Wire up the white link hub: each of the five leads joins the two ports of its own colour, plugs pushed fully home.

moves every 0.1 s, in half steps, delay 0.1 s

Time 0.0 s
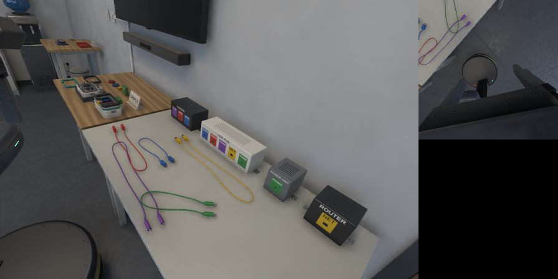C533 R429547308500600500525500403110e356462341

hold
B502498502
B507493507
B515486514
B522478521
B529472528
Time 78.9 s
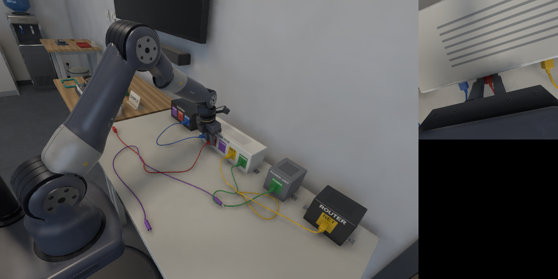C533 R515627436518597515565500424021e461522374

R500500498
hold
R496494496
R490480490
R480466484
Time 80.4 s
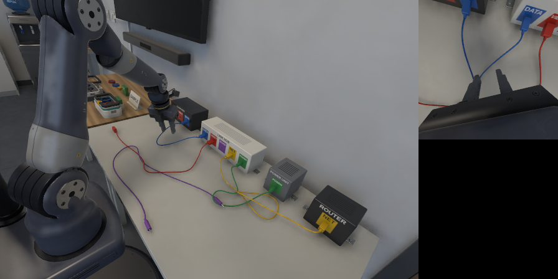C533 R466617437516597520595491472037e436507363

R375498530500448494500
R375500530500448494500
R379500530500450494500
R377498532502448494500
R379498530502448494500
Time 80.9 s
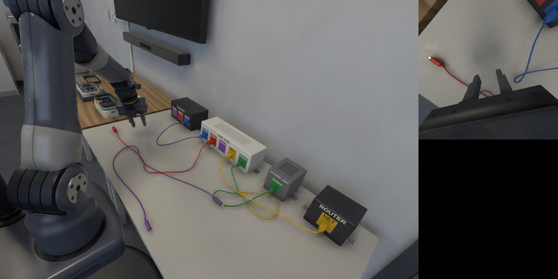C533 R432617445511596526597484520037e425507364

R379498530504450494500
R387502528504454496500
R404508522504460496500
R434524521506470494500
R462540515506480494500
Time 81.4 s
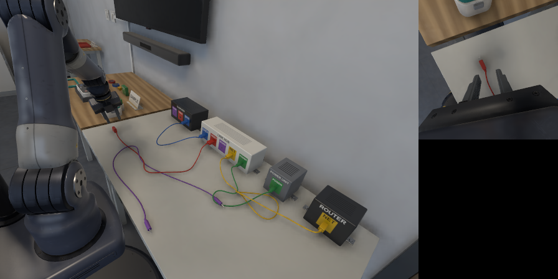C533 R402618452504594533578477558037e415509369

R486540510504490494500
R498530504504498496500
R502516500
R502504500
hold
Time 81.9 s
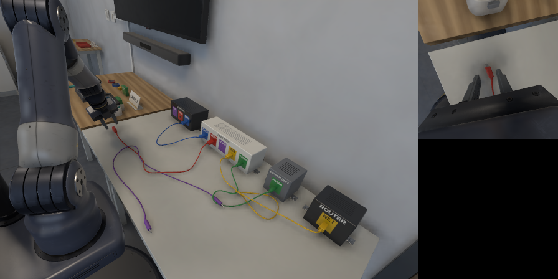C533 R399627455505593536573472562037e411513375

hold
R502500498
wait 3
R498504496500496500487
R496510496500494500500
R496512496500494500500
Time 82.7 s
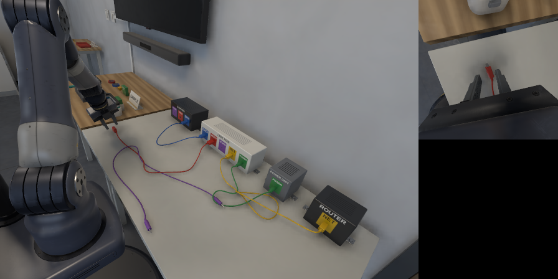C533 R398628454505593536572472563029e411513375

R496510496500494500500
R498514498
R502518500502500498500
R508512504508500492500
R510506506514500486500
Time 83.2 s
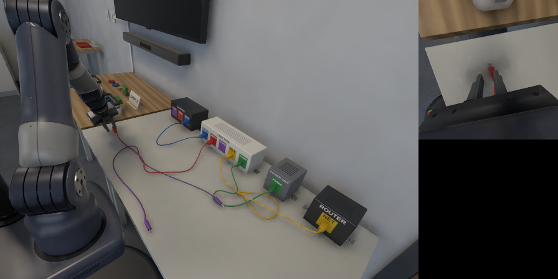C533 R398631454505593537570470565024e410515377

R510508506516500482500
R510510504516500480500
R510510504516500482500
R510512504514500484500
R508510504508502490500
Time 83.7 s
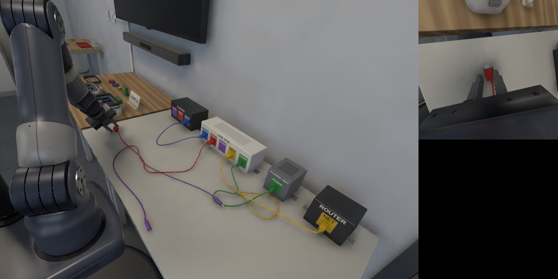C533 R400632457520583552563449558025e406516378

R506508502502502496496
R504504502500500500500
R504504500498500502500
R506508500488500512500
R506510502480500524500
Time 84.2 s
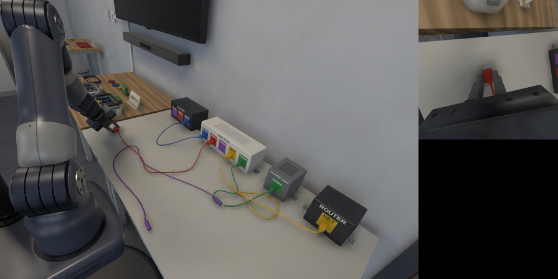C533 R401633457521583552562447558022e405517379

R506510502475500528500
R508512502471500529500
R506512502471500531500
R506512502471500531500
R504510502475500528500
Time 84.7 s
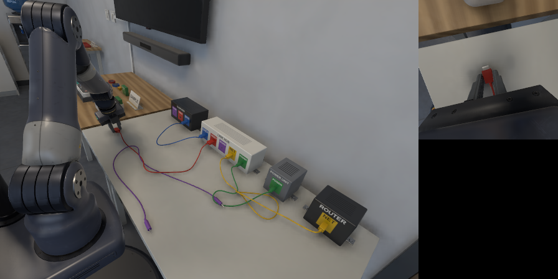C533 R402635458496596529572483567023e413518382

R504510500482500522490
R502508500492500512490
R502504500498500504490
hold
hold
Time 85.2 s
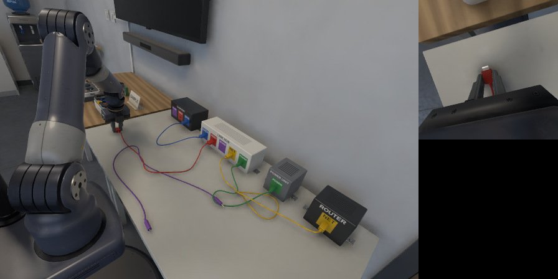C533 R402636458483597518574500568021e418521386

hold
R508486500
R518468502
R532448507500506500500
R546440511500518500500
R562452515500538500500
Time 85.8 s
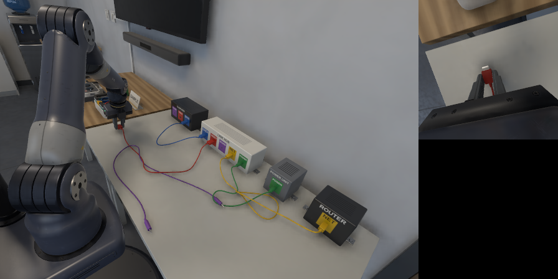C533 R406629459484597518575500566021e420518384

R574472517500556500500
R580486520500570500500
R582492520500574500500
R582496520500576500500
R582496518500576500500
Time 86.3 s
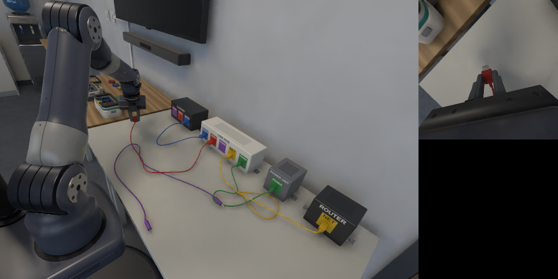C533 R426622464495597524598501519021e426517381

R582494516500576498500
R582494518500576498500
R578494516500574500500
R574496515502568500500
R570502517502556500500
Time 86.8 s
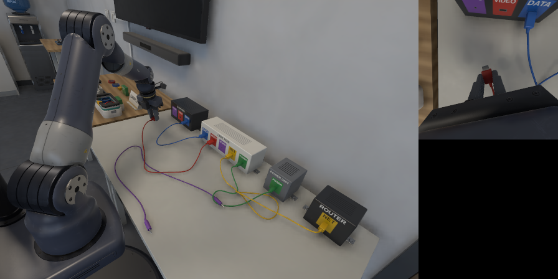C533 R448621470512597520586500450021e431521386

R560510521500540500500
R551516527500524500500
R545520529500510500500
R536518523
R522512514
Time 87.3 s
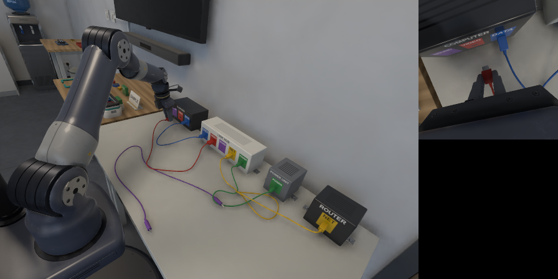C533 R464624477518597515565500424021e437530394

R510504506502500498500
R502500502
hold
hold
hold
